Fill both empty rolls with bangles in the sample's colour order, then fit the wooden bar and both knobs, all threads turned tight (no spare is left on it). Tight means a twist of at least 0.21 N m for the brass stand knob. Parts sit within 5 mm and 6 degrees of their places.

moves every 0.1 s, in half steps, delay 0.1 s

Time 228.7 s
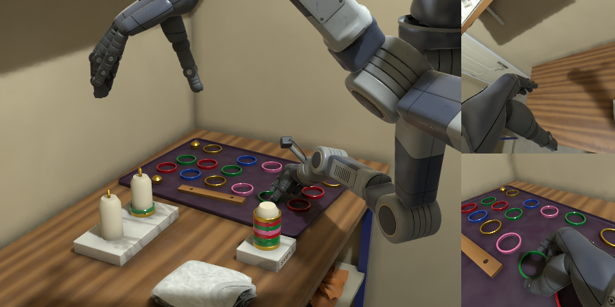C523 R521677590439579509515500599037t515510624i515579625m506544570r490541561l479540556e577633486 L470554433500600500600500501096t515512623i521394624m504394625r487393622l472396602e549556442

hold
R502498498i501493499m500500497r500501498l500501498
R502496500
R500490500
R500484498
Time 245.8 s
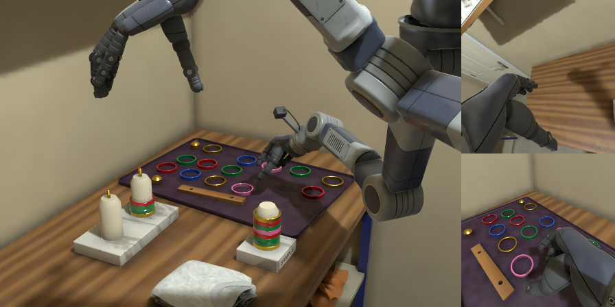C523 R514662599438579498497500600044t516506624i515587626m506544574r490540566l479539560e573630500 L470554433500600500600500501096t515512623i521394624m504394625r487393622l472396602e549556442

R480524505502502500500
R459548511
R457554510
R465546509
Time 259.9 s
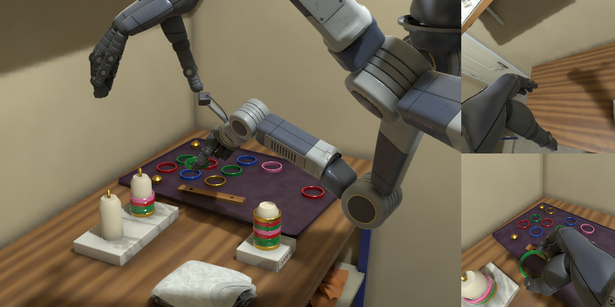C523 R473643571440579508513500599035t516512624i515581626m506544565r490542559l479541553e562630496 L470554433500600500600500501096t515512623i521394624m504394625r487393622l472396602e550556442

R416470462500468502500
R429474469500474500500
R459482481500484500500
R489492493
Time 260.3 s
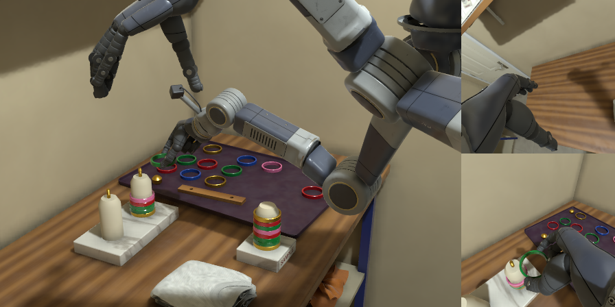C523 R455637563440579494490500600035t516512624i515581626m506544565r490542559l479541553e554626502 L469554433500600500600500501096t515512623i521394624m504394625r487393622l472396602e550556442

hold
hold
hold
R473502495e486488514
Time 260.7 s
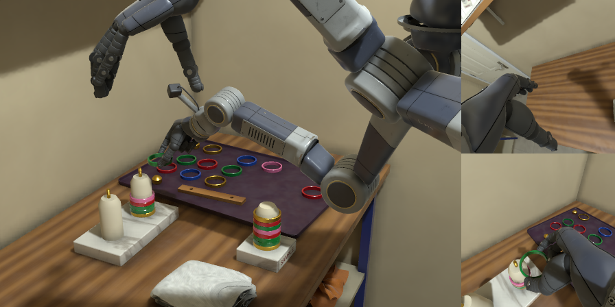C523 R455637563439579494489500599035t516512624i515581626m506544565r490542559l479541553e553625503 L470554433500600500600500501096t515512623i521394624m504394625r487393622l472396602e550556442

R447508493500500502500
R447522493
R461538493
R479542495
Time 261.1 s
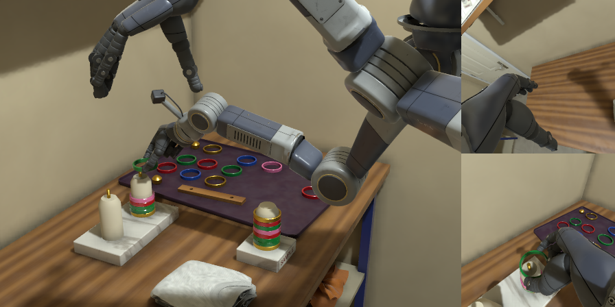C523 R445641562439579494489500599035t516512624i515581626m506544565r490542559l479541553e548622505 L469554433500600500600500501096t515512623i521394624m504394625r487393622l472396602e550556442

R496542497
R502544498498500502500
R504544498
R502540498
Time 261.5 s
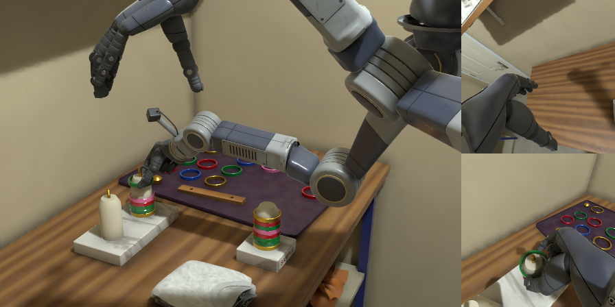C523 R443651562438578493489501599035t516512624i515581626m506544565r490542559l479541553e548622504 L470554433500600500600500501096t515512623i521394624m504394625r487393622l472396602e550556442

R502532498
R502516498t502507500
hold
hold
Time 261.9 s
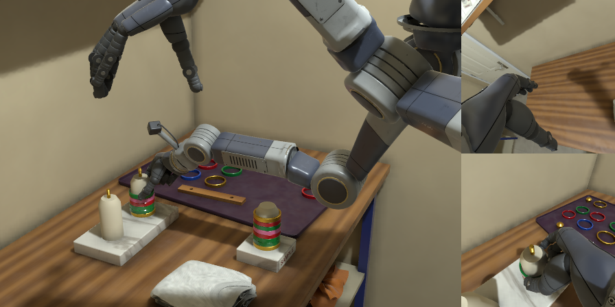C523 R442657562438578493489501599035t517512624i515581626m506544565r490542559l479541553e548623503 L469554433500600500600500501096t515512623i521394624m504394625r487393622l472396602e550556442

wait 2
Rt500504500i500497500
Rt499500500i500499500
Rt500498500i500502500
Rt500497500i500503500
